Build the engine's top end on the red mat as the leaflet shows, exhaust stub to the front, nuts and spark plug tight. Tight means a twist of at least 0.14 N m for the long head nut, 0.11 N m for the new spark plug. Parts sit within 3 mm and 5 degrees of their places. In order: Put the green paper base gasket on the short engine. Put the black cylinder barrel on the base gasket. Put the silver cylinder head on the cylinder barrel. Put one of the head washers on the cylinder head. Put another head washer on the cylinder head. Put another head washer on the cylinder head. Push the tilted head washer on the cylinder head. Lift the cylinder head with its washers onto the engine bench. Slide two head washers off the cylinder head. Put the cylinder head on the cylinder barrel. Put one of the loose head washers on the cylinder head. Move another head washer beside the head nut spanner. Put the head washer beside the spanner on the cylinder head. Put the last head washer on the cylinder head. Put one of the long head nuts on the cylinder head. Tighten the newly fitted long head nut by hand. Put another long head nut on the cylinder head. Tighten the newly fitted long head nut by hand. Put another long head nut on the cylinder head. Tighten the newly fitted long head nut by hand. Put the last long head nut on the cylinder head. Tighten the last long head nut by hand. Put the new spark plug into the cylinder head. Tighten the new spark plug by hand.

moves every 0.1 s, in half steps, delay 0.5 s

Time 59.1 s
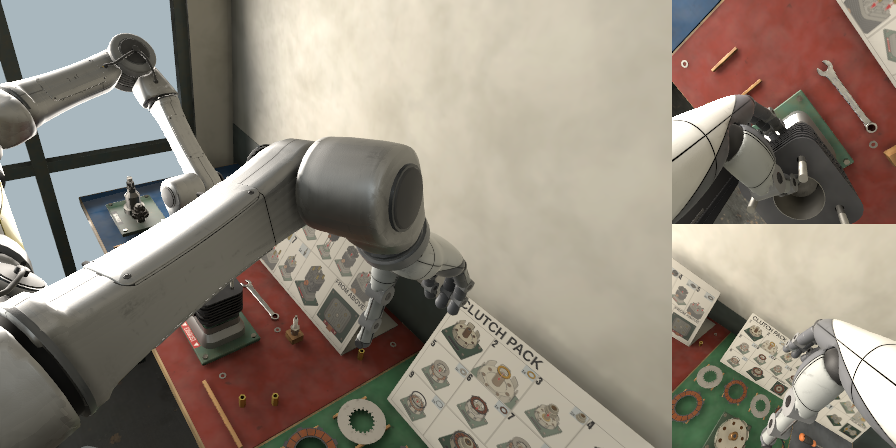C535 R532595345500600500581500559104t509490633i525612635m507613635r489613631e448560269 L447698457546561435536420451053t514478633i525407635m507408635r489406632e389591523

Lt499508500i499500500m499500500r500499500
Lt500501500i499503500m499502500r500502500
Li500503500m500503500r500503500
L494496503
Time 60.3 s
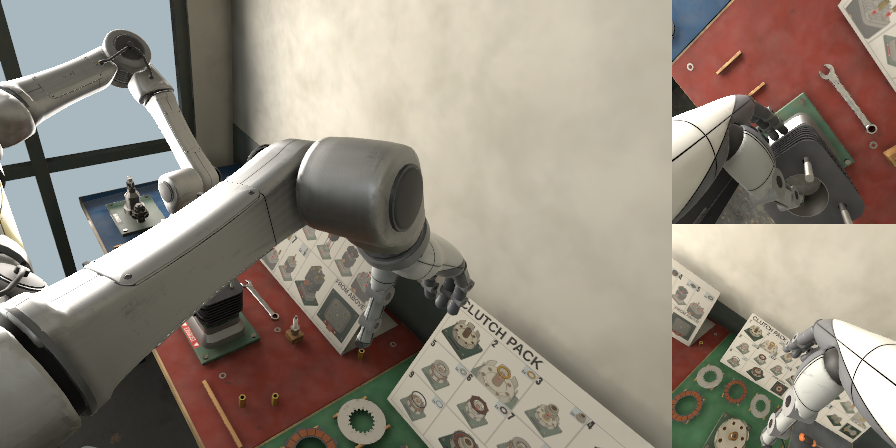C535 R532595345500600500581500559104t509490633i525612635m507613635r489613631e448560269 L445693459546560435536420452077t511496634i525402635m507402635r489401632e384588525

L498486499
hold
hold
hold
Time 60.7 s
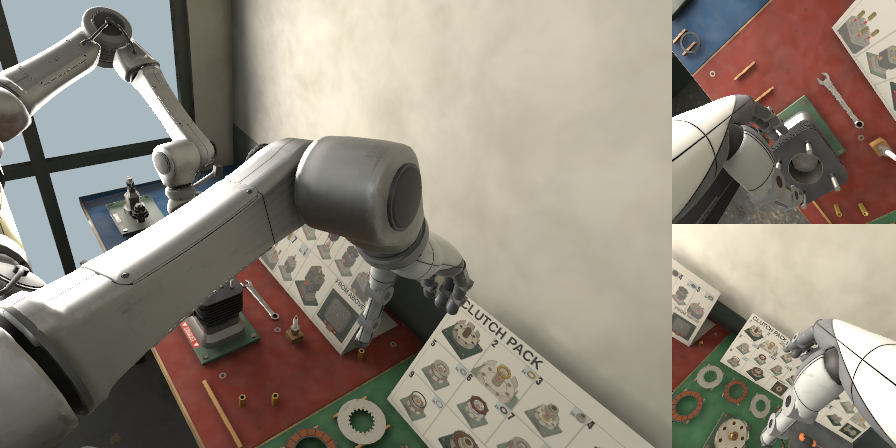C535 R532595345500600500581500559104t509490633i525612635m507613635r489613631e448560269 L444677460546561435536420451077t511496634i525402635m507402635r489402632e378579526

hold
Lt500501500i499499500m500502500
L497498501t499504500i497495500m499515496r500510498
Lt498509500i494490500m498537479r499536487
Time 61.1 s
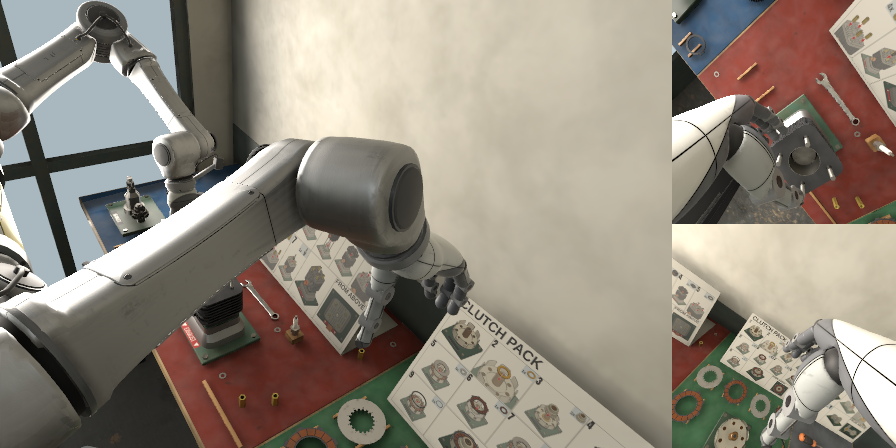C535 R532595346500600500581500559104t509490633i525612635m507613635r489613631e448560269 L445674460546560435536420452077t511496634i525402635m507402635r489402632e376577526

Lt498512499i493489499m499543459r500552461
Lt498510499i494492499m501532457r500541446
Li497496499r502518460
Lr501503482
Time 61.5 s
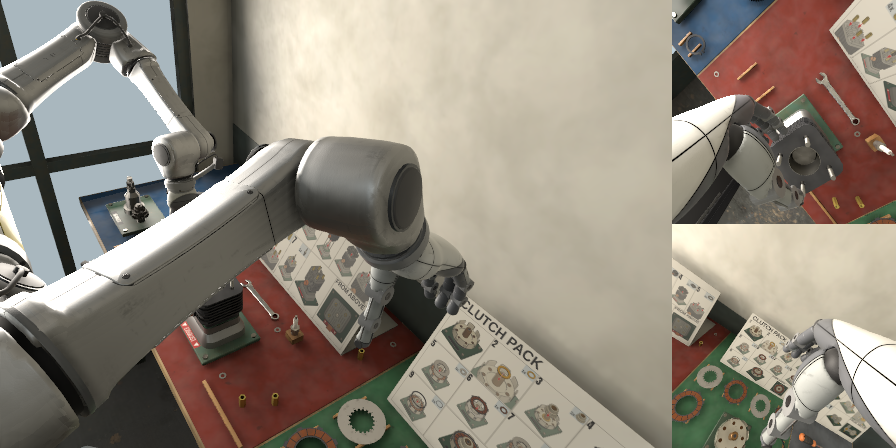C535 R532595345500600500581500559104t509490633i525612635m507613635r489613631e448560269 L444674460546560435536420452077t511496634i525401635m507404635r489402632e376577526

Lm501501493r501500493
Lt500498500m500500494r500499495
L502502514504508502500t501494501i500504501
L510508537509518505500t501492500i500507501
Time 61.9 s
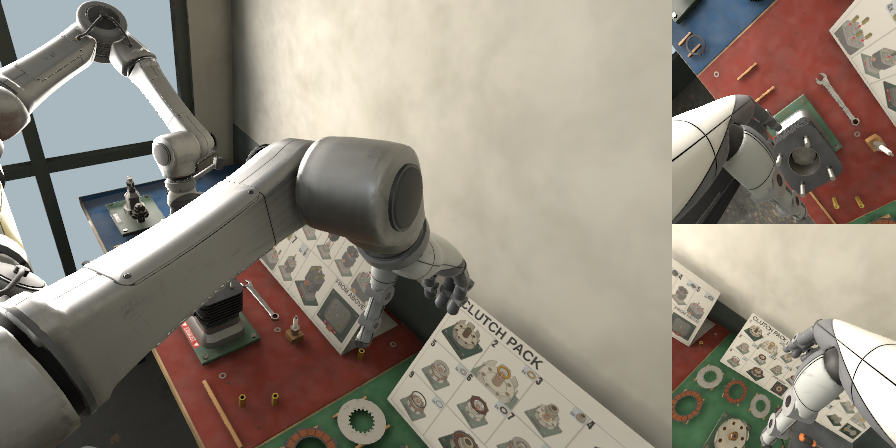C535 R532595345500600500581500559104t509490633i525612635m507613635r489613631e448560269 L445674460546560435536420452073t509510633i516388634m506452588r489457579e376577526

L520518565516530508500t502490500i500509501
L531526588522542509500t502490500i500510500
L535530602527550509500t502490500i500510500
L536530604529554509500t501494500i500510500e540514487
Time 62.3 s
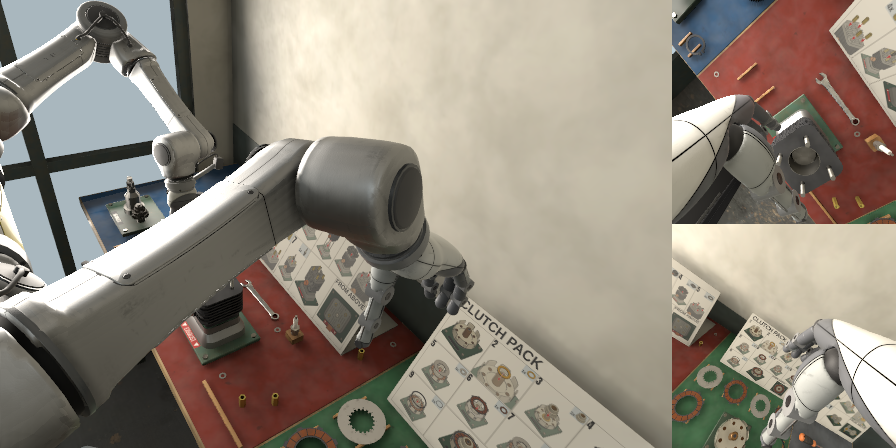C535 R532595345500600500581500559104t509490633i525612635m507613635r489613631e448560269 L445674461544561434535421450070t509507633i516389635m506453581r489456572e376577526

L536530604533554506500t501495500i500505500e541510485
L536532604533554501500t501496500i500505500e539514486
L534532603532552499500t500494500i500504500r500500499e533514488
L531532604534552495500t501485499i501514499m501500497r500500497
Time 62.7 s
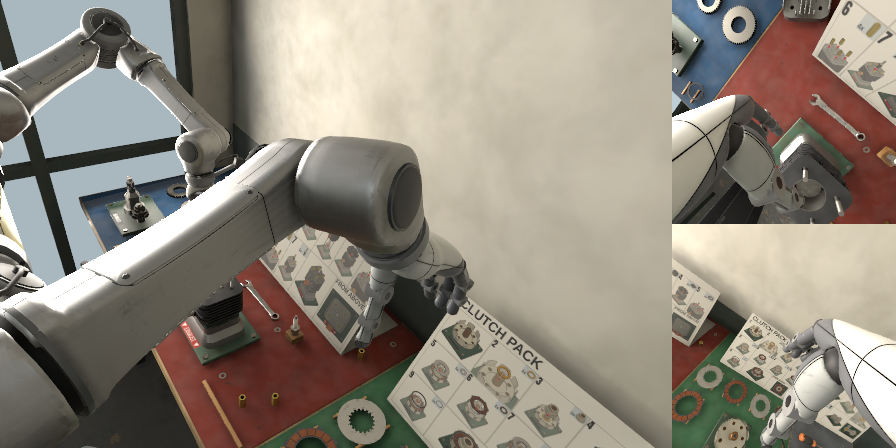C535 R532595345500600500581500559104t509490633i525612635m507613635r489613631e448560269 L449678475525571434526429434053t511496634i516400636m506453580r489456572e377580526

L532532603533552493500t500499500i500502500m501500500r500501500
L531534604532554490500t499503500i499497500m500500501r500500501
L530534602532554485500
L528534602530554482500
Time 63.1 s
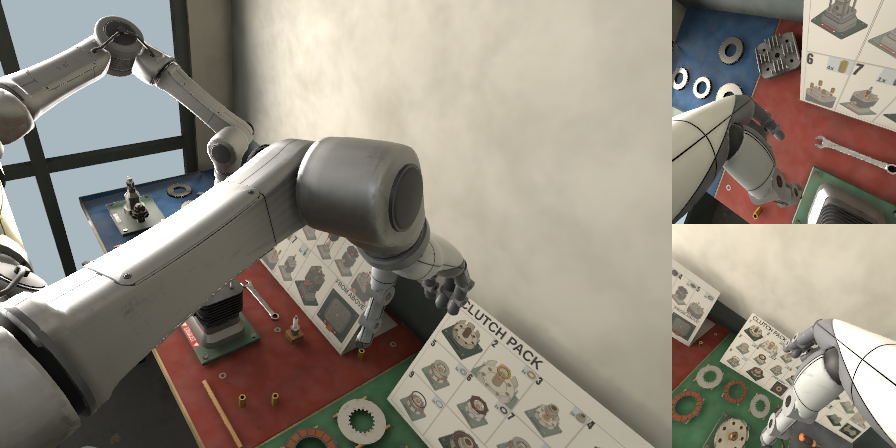C535 R532595345500600500581500559104t509490633i525612635m507613635r489613631e448560269 L457687500496585448495448415041t512489634i517409635m506453580r489456571e385584524

L528532602528552481500i500499500
L527534604527552478500
L523536593523548478500
L518538577517540480500
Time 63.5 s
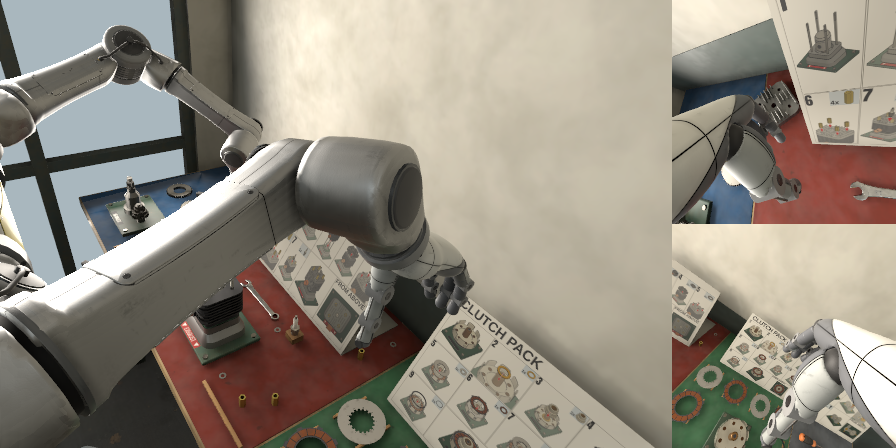C535 R532595345500600500581500559104t509490633i525612635m507613635r489613631e448560269 L463694522486595472459468414039t512487634i516411635m507453580r489457571e388589524

L512534556511528483500
L506528537506518488500
L503516520505510491500
hold
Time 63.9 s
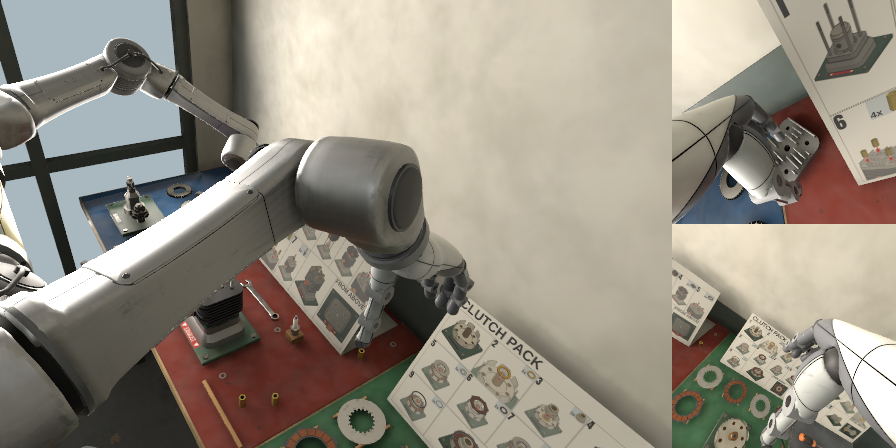C535 R532595345500600500581500559104t509490633i525612635m507613635r489613631e448560269 L470701543491599493427489432040t512488634i516410635m506453581r489456571e384598527

hold
hold
hold
hold
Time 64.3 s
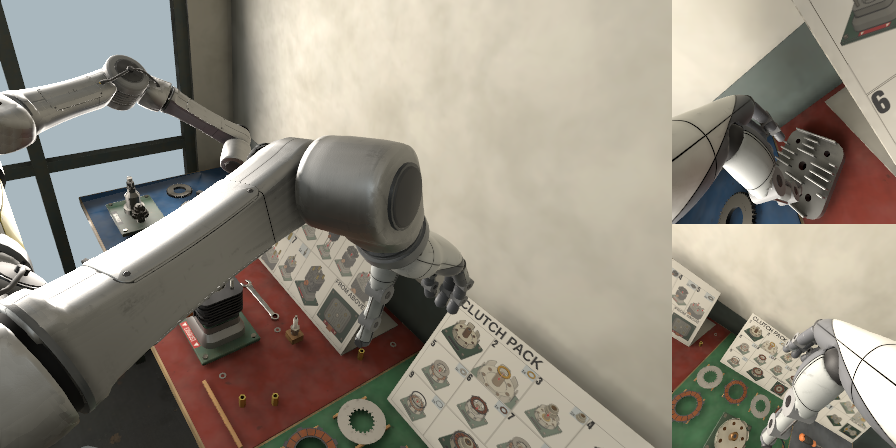C535 R532595346500600500581500559104t509490633i525612635m507613635r489613631e448560269 L472708552498600499417498444040t512488634i516410635m506453581r489456571e381607528

hold
L498500499
hold
hold
hold
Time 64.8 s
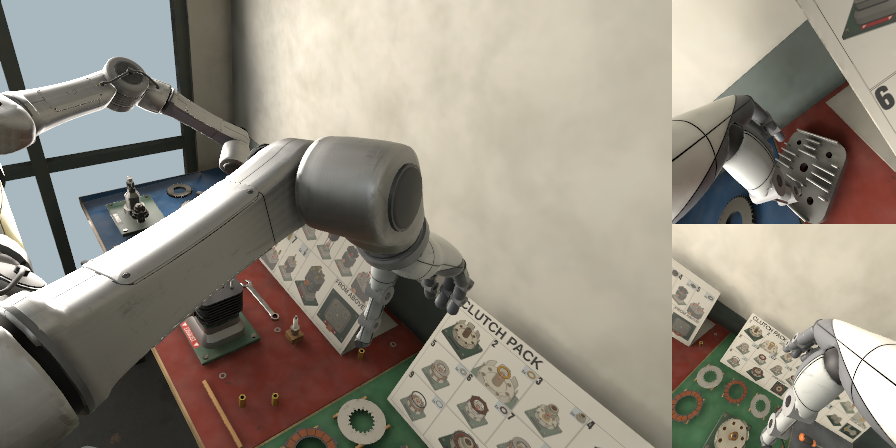C535 R532595346500600500581500559104t509490633i525612635m507613635r489613631e448560269 L472708552500600500417500444040t512488634i516410635m506453581r489456571e381607528

L496506498
L497514496
L497526496
L499530497
L499530497
L498526499
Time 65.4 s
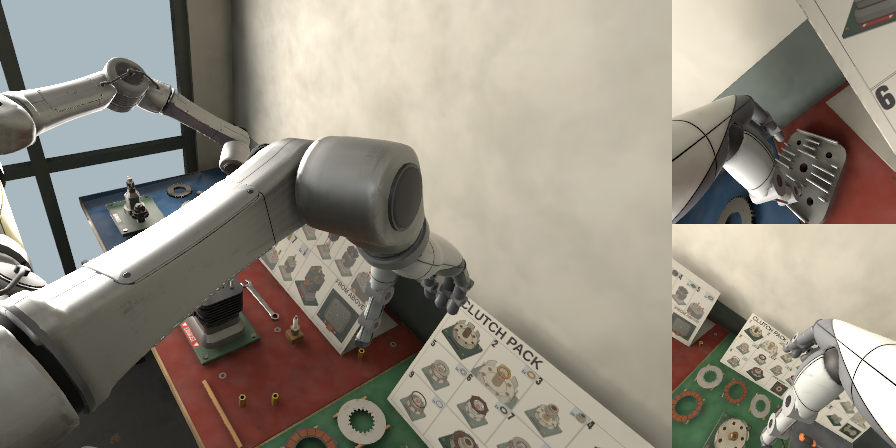C535 R532595345500600500581500559104t509490633i525612635m507613635r489613631e448560269 L473708552500600500417500444040t512488634i516410635m506453581r489456571e381607528

L496520498
L496514498
hold
hold
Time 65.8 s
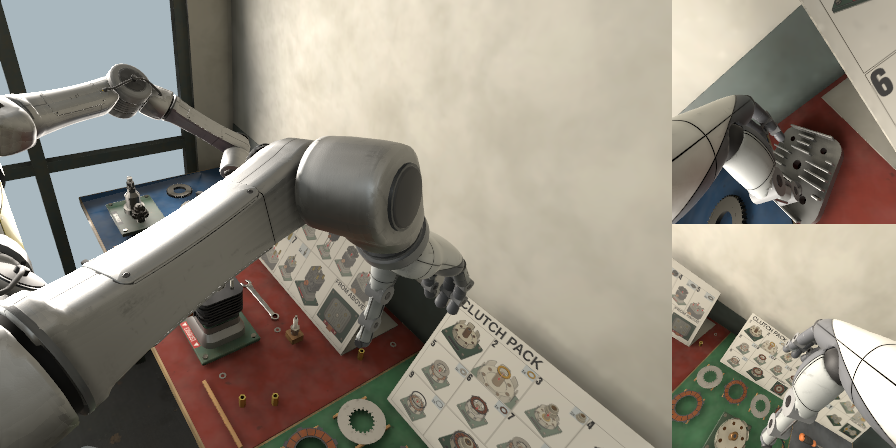C535 R532595345500600500581500559104t509490633i525612635m507613635r489613631e448560269 L473714552499600500417499444040t512488634i516410635m506453581r489456571e383612527

hold
Lt500498500i500503500
Lt500496500i500505500
Li500505500
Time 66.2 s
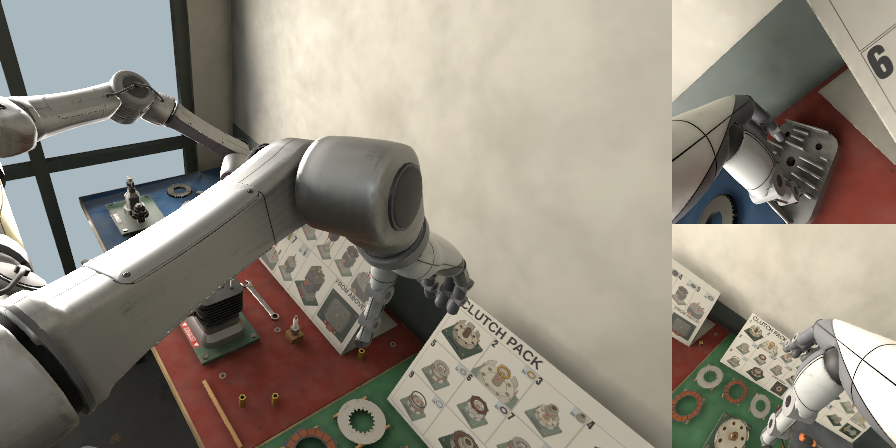C535 R532595345500600500581500559104t509490633i525612635m507613635r489613631e448560269 L473718552499600500417499444040t512488634i516410635m506453581r489456571e384614527

Li500505500
Li500505500
Lt500498500i500505500
Lt500498500i500505500
Lt500497500i500501500
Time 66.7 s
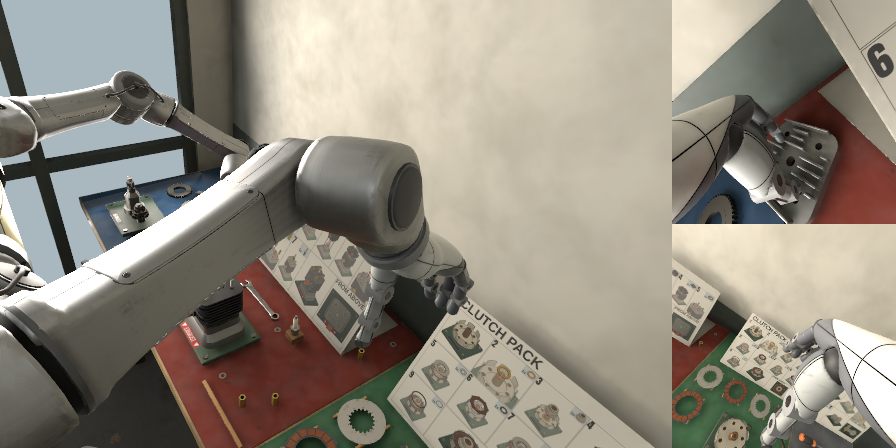C535 R532595345500600500581500559104t509490633i525612635m507613635r489613631e448560269 L473718552500600500417500444035t513485634i516414635m506453581r489456571e384614527

Lt500497500
Lt500496501
Lt500493499i501510498m500500499r500500499
Lt501485497i502519496m500500496r500500497
Lt501477495i503526494
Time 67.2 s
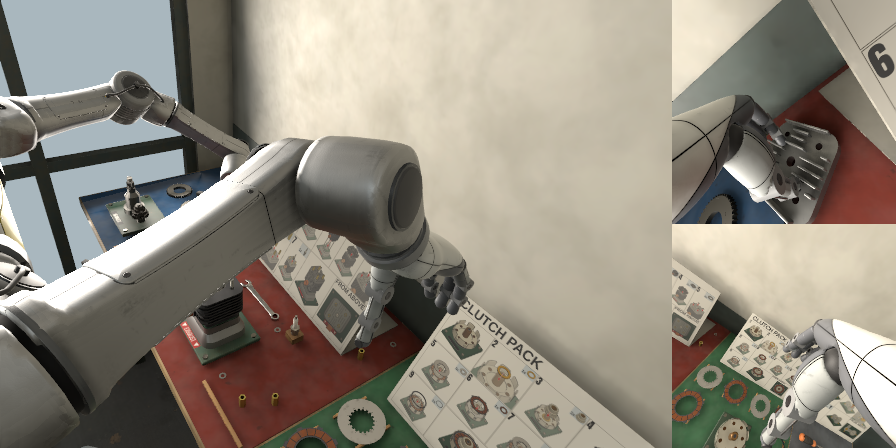C535 R532595345500600500581500559104t509490633i525612635m507613635r489613631e448560269 L473718552500600500417500444030t513482634i516418636m506453580r489456571e384614527

Lt501478495m500500497r500500497
Lt501477495i503524494m500500497r500500497
L497494496t502476495m500500497r500500497
L497486496t502477495m500500497r500500497
L498476499t502476495m500500497r500499497
L497468501t502476495m500500497r500499497e499482502
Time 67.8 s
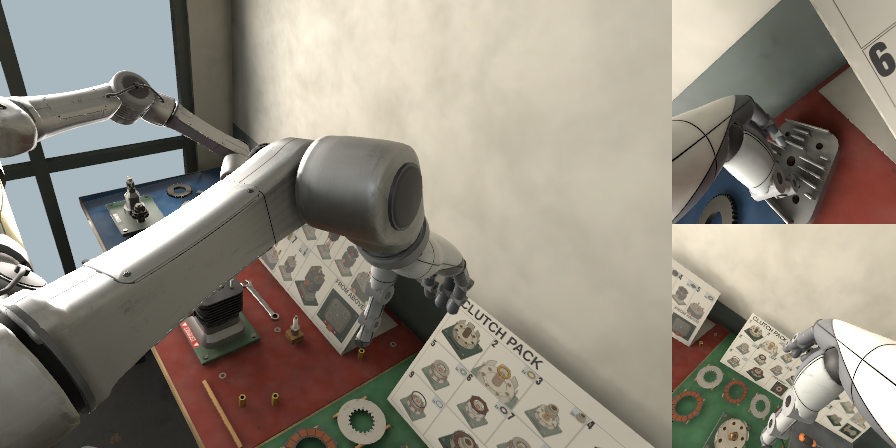C535 R532595346500600500581500559104t509490633i525612635m507613635r489613631e448560269 L473718552500600500417500444026t514480634i516422635m507453577r489456568e384614527

L496464498t502476495m500500497r500499497e499478502
L497466496t501477495m500500497
Lt501477495m500499497r500499498
Lt502477495
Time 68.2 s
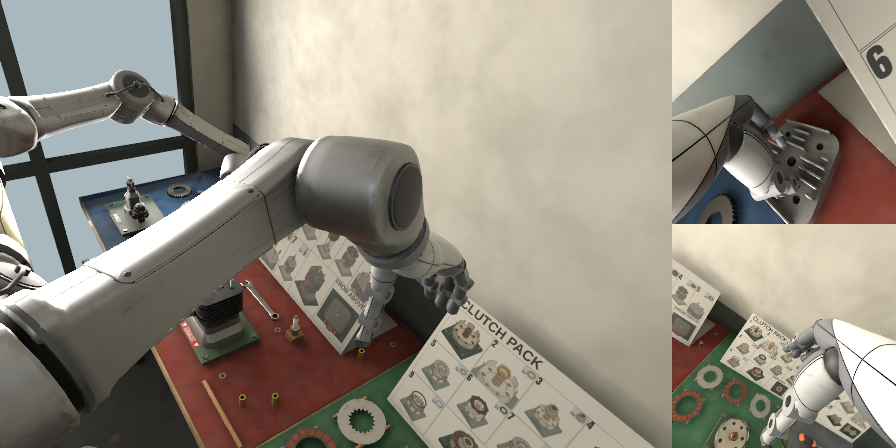C535 R532595346500600500581500559104t509490633i525612635m507613635r489613631e448560269 L473716552499600500417500444026t514480634i517422635m507453573r489456564e383613527

Lt502477495r500499499
Lt502477495
L496482498t502477495
L496460498500502500500t502477495
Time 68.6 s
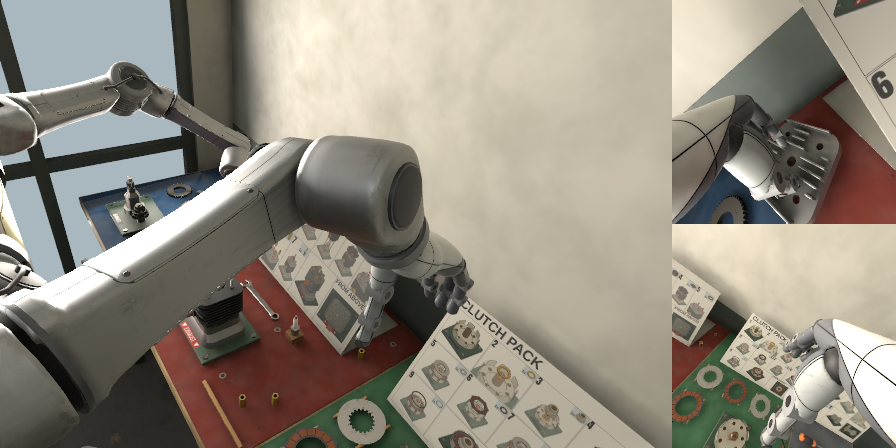C535 R532595345500600500581500559104t509490633i525612635m507613635r489613631e448560269 L473712552500600500417500444026t514479634i517422635m507453569r489455562e383609528

L496430498501504498500t502477495
L496406498500506500500t502477495
L496388498500506500500t502477495
L497384496500506500500t502477495
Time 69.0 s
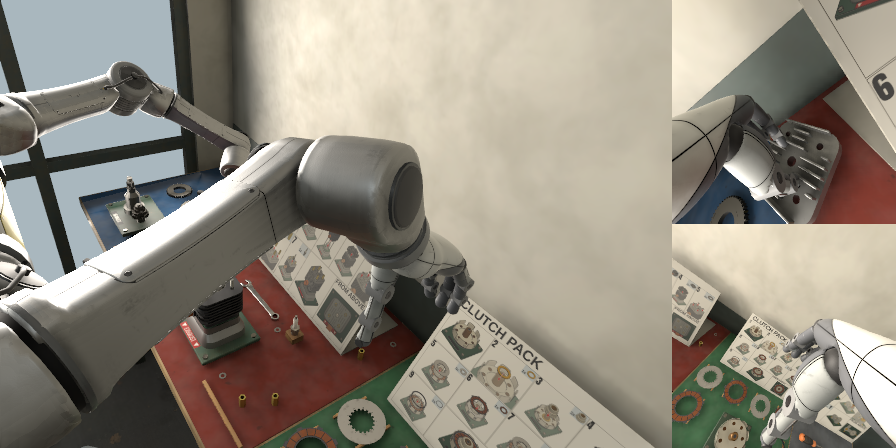C535 R532595346500600500581500559104t509490633i525612635m507613635r489613631e448560269 L473711552499600500417499444026t514479634i517422635m507452568r489454560e383608528

L497384496498506499500t502477495
L497386496497506501500t502477495e475450500
L495392484499508502500t502476495e479450498
L489408456500510500500t502477495e477450497
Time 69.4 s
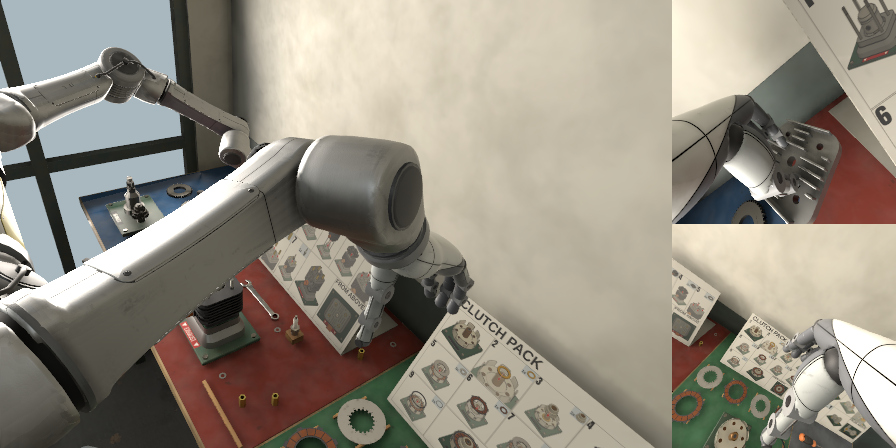C535 R532595346500600500581500559104t509490633i525612635m507613635r489613631e448560269 L473694552500600500415500447026t514479634i517422635m507452568r489454560e377599530

L482434427500510500500t502477495
L477464405500512500500t502477495
L477486393499512502500t502477495
L478496391499512502500t502477495
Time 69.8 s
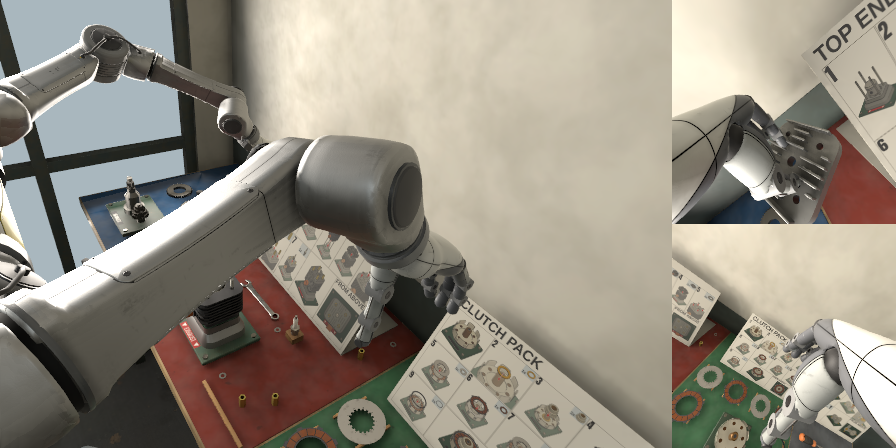C535 R532595346500600500581500559104t509490633i525612635m507613635r489613631e448560269 L473672551500600500413500451026t514479634i517422635m507452568r489454560e371587530

L479496390499512502500t502477495
L476496390497514501500t502477495e511474488
L474494390497514501500t502477494
L473496391499512502500t502477494
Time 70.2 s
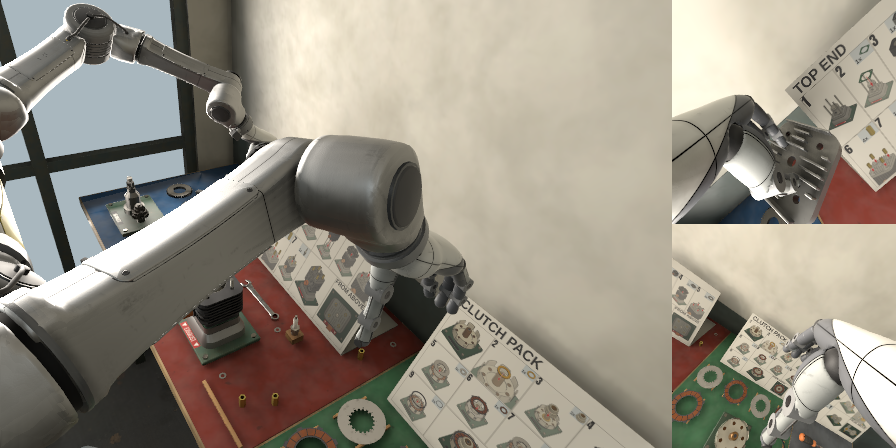C535 R532595345500600500581500559104t509490633i525612635m507613635r489613631e448559269 L469664534500600501409501458026t514479634i517422635m507452568r489454560e366578529

L475496392499512502500t502477495
L476496390499512502500t502477495
L476496390499512502500t502477495
L477498393500512500500t502477495
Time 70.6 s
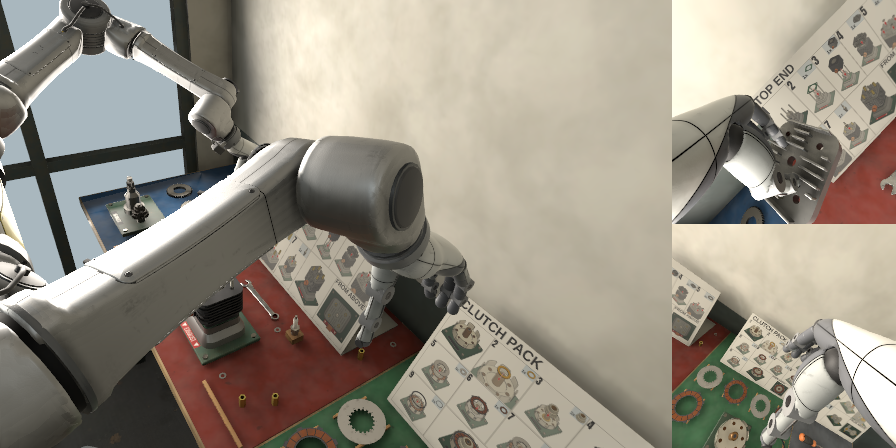C535 R532595346500600500581500559104t509490633i525612635m507613635r489613631e448560269 L465664511500600500406500466026t514479634i517422635m507452568r489454560e367572527

L477500393500514500500t502477495
L475504392499518502500t502476494e552498478
L474508394499520502500t502476494e555500477
L476512395497522501500t502476494e559508474
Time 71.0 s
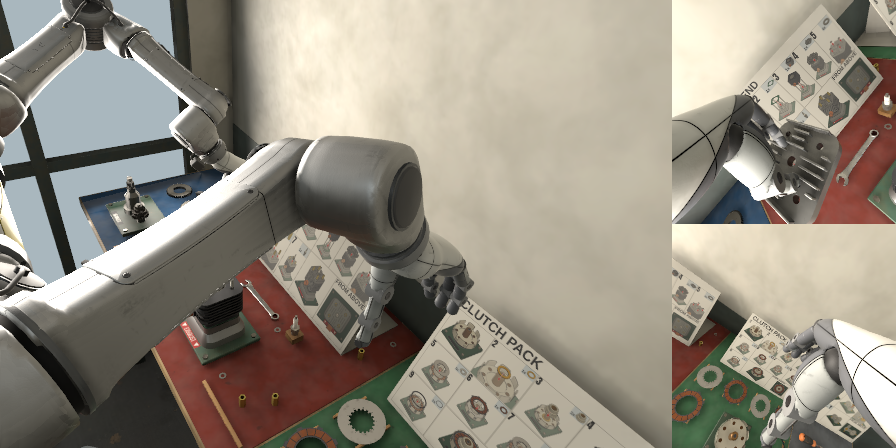C535 R532595345500600500581500559104t509490633i525612635m507613635r489613631e448560269 L460664489500600500403500474026t514479634i517422635m507452568r489454560e372569524

L477516407498520499500t502477495e560514472
L481520425500516500500t502477495
L486518450500510500500t502477495
L491516470498506499500t502477495
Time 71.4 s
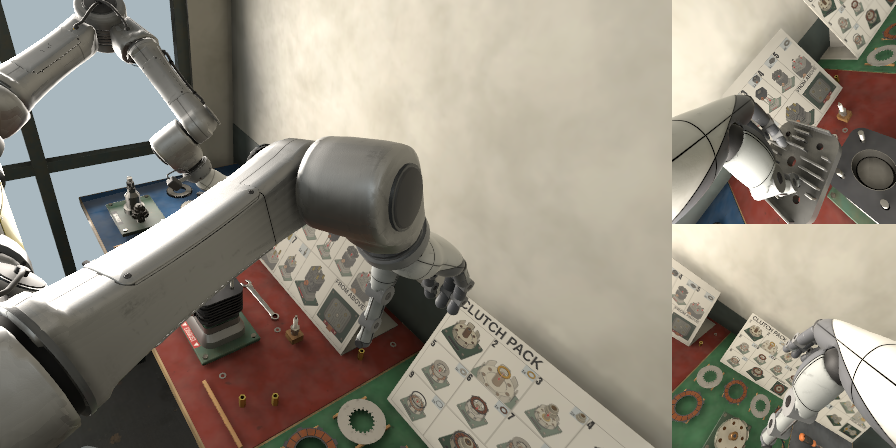C535 R532595345500600500581500559104t509490633i525612635m507613635r489613631e448560269 L456665469500600500401500484026t514479634i517422635m507452568r489454560e380569521

L493510487498504499500t502476494
Lt502476494
L496496500t502476494
Lt502477494
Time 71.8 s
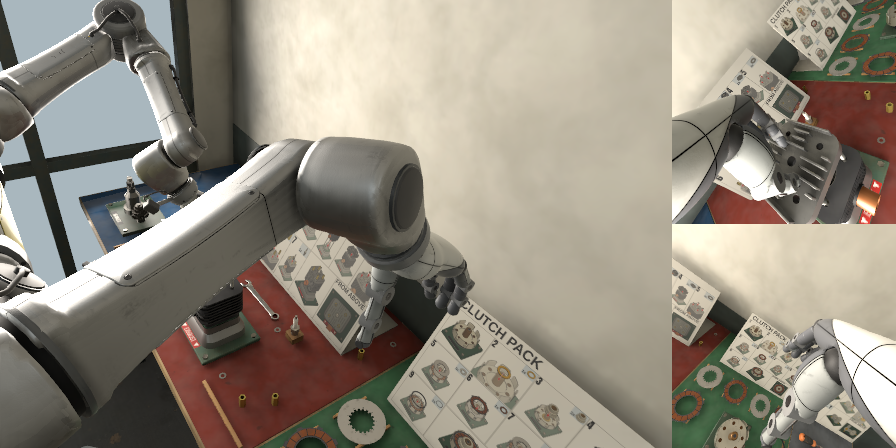C535 R532595345500600500581500559104t509490633i525612635m507613635r489613631e448560269 L452670450500600500400500497026t514479634i517422635m507452568r489454560e394572515

Lt502477495
Lt502477495
L496498500t502477495
L496502500t502477494
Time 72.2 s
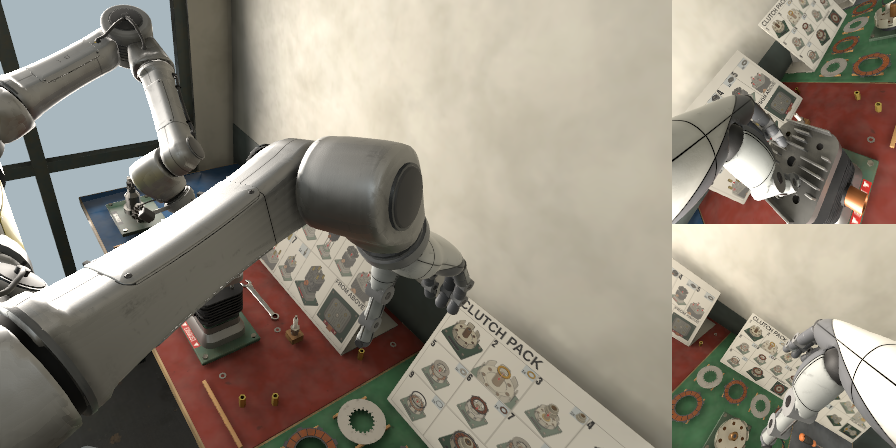C535 R532595346500600500581500559104t509490633i525612635m507613635r489613631e448560269 L452672449500600499400500499026t514479634i517422635m507452568r489454560e395574515

L496506500501500498500t502476494
L496508500t502476494
L496508500t502477495
L496510500t502477495
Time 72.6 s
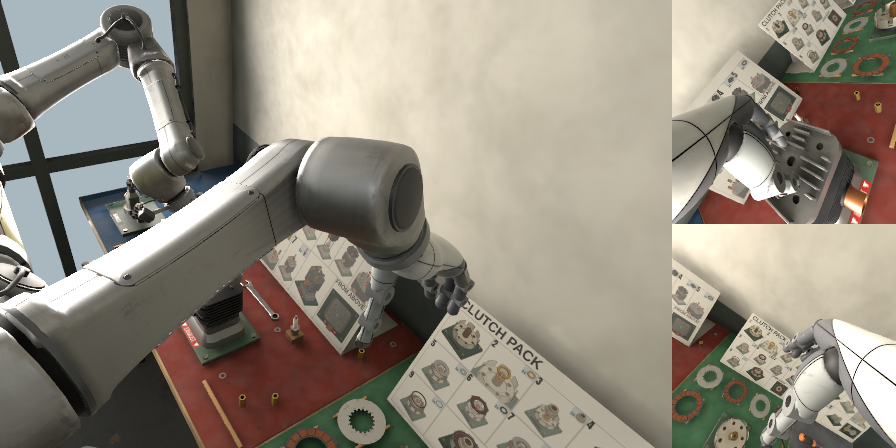C535 R532595345500600500581500559104t509490633i525612635m507613635r489613631e448560269 L452672448500600499400500499026t514479634i517422635m507452568r489454560e395574515

L497516501t502477495
L498520499t502477494
L496518500t502476494
L496514500t502476494
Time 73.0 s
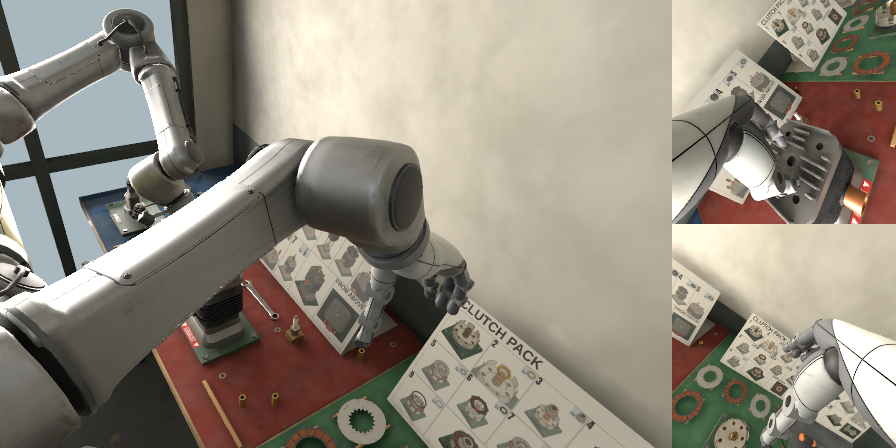C535 R532595345500600500581500559104t509490633i525612635m507613635r489613631e448560269 L452675449500600500400500499026t514479634i517422635m507452568r489454560e396577515

L496510500t502477494
L497504501t502477494
L497498501t502477495
Lt502477495
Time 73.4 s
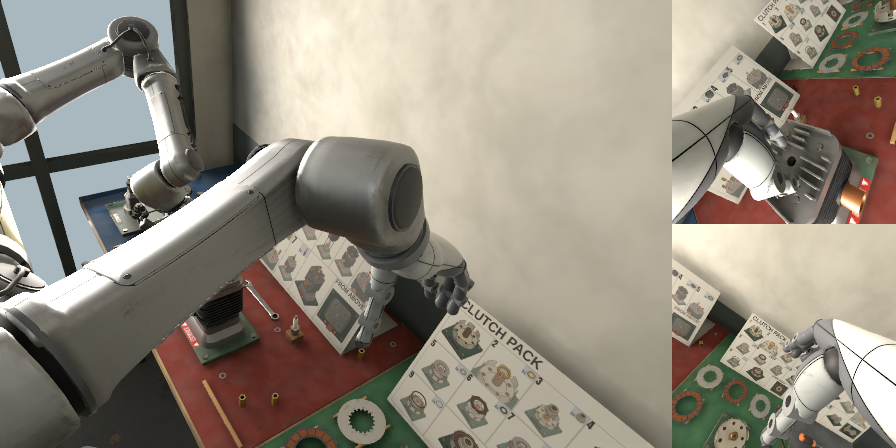C535 R532595345500600500581500559104t509490633i525612635m507613635r489613631e448560269 L452679448500600500400500499026t514479634i517422635m507452568r489454560e398581516

Lt502477495
Lt502477495
L497500501t501488498i501512498
Lt500499500i500500501
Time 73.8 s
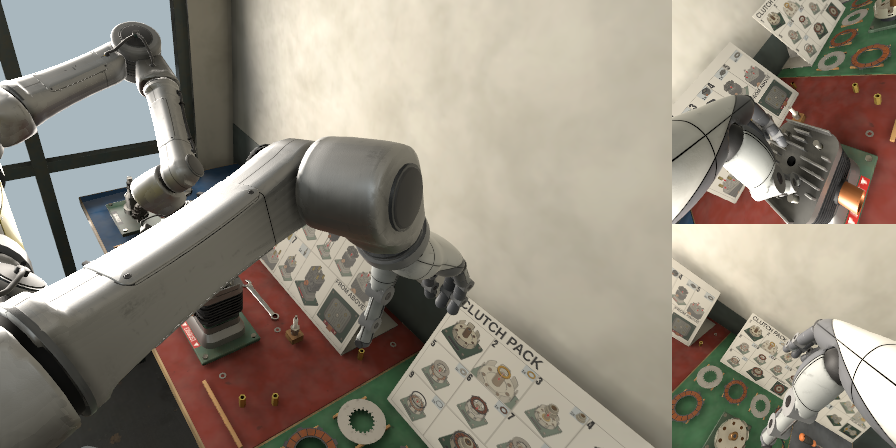C535 R532595345500600500581500559104t509490633i525612635m507613635r489613631e448560269 L452681448500600500400500499026t514479634i517422635m507452568r489454560e398583516

Lt500501500i500499500
hold
Li500500499
Lt500501500i500499500
Lt499504500i500495500m500500501r500500501
Li500495500m500501506r500502505
Li500495500r500501506
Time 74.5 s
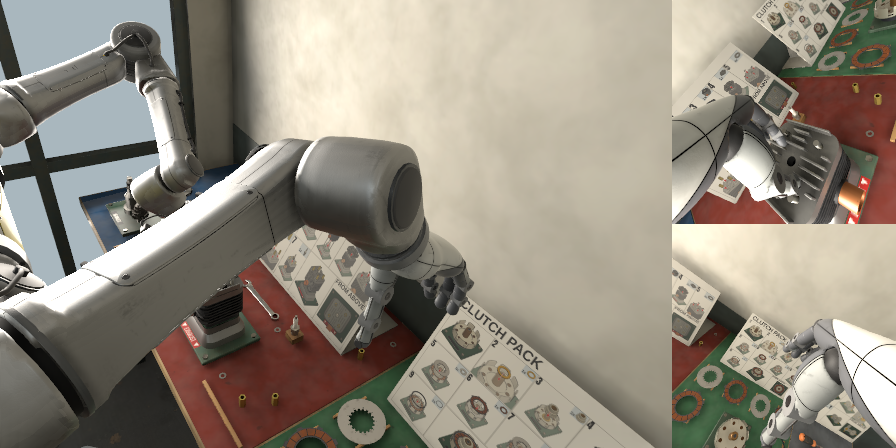C535 R532595345500600500581500559104t509490633i525612635m507613635r489613631e448560269 L452681448501600500400501499029t513481634i517420636m507452568r489454560e398583516

Lt500500501i500499500m500500507r500501506
L496492500t500499500m500500506r500501506
L496482500m500500505
L496472500m500500504r500501503
L497468501m500500502
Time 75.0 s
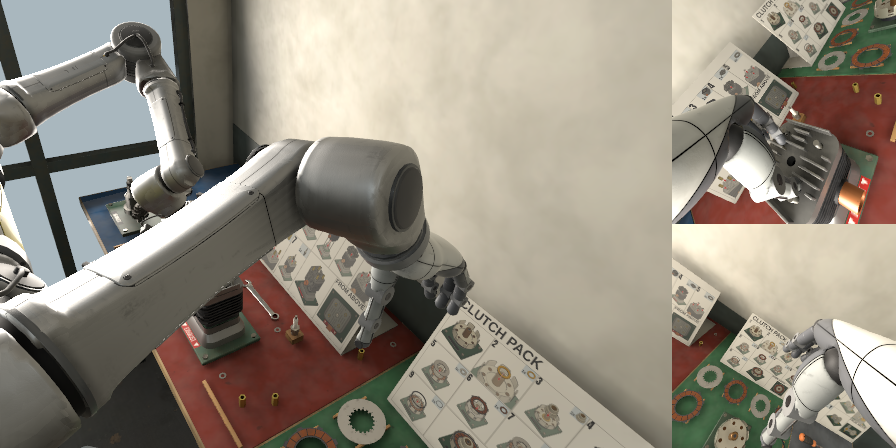C535 R532595345500600500581500559104t509490633i525612635m507613635r489613631e448560269 L452681449500600500400500499034t513484634i517415635m507453571r489455563e398583516

L498474499
L498486499
hold
hold
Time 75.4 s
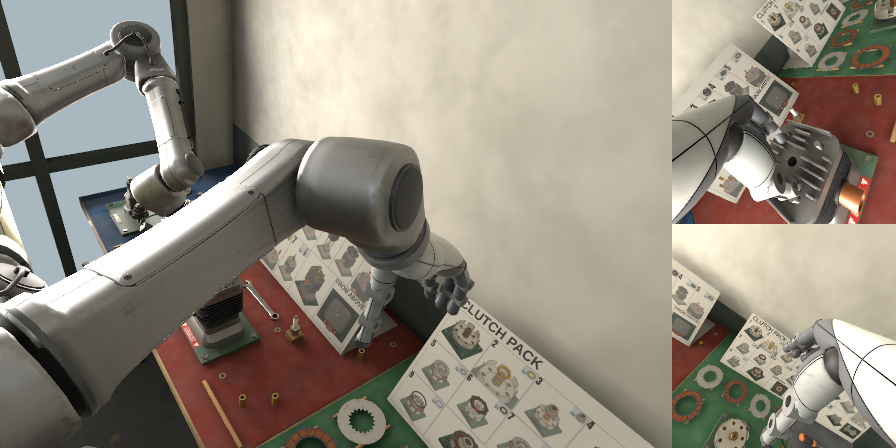C535 R532595345500600500581500559104t509490633i525612635m507613635r489613631e448560269 L452680449501600500400501499033t513483634i517415635m507453578r489456570e398582516

hold
L496498500
hold
L495498502
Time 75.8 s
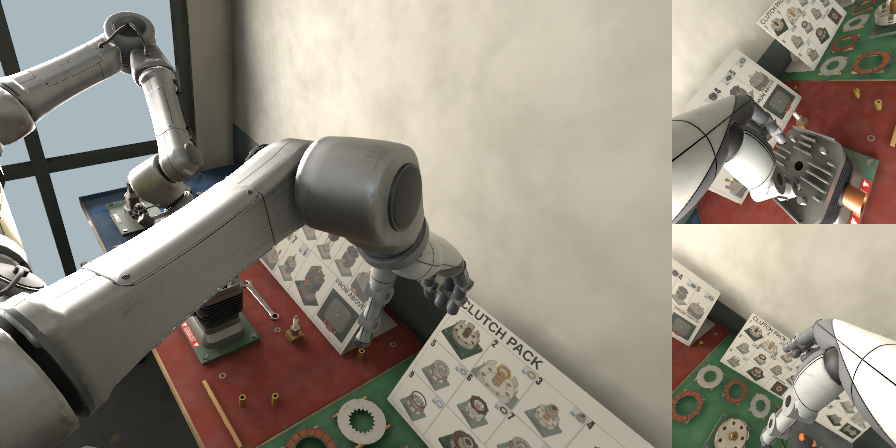C535 R532595345500600500581500559104t509490633i525612635m507613635r489613631e448560269 L452675448501600500400501499033t513483634i517415635m507453580r489457571e396578516

L495498502
hold
hold
hold
Lt499503501i499496501
